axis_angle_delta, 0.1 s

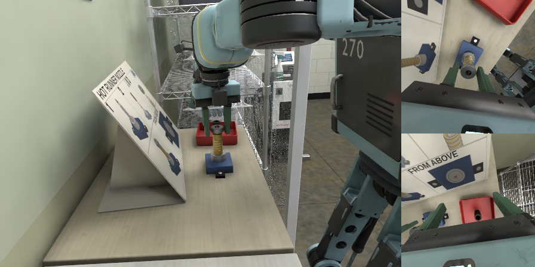R 461 -242 144, 35 0 -94, -1 -100 0, 110. L 402 -61 107, 0 0 -100, -98 -18 0, 41. Base. Camera 440 609 375, 1 -93 -38, -100 2 -6

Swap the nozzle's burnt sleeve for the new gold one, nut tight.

right position: 0.0 0.0 0.0
left position: 0.0 0.0 0.0; rotation: 0.00 0.00 1.00 27.7
